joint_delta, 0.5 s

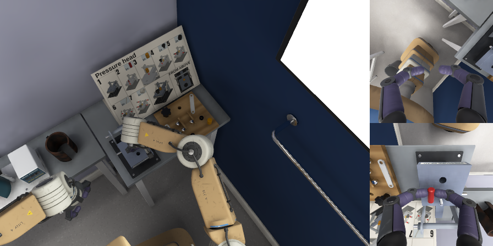R joints 112 11 -114 69 -72 20 50, 513 -176 928, 13 3 -99, -14 99 1, 9, tips 0 -13 129, 0 12 130. L joints 126 3 -99 89 -84 34 -49, 367 76 1025, 0 0 -100, 70 -71 0, 27, tips 0 22 130, 0 -21 131. Torso joints 449. Base. Camera 59 -165 2080, 38 -17 -91, -41 -91 0

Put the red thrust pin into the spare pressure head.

R506587540569541521671491t500506497i500491496 L500500500499500501499501t500500500i500500500 B500500500
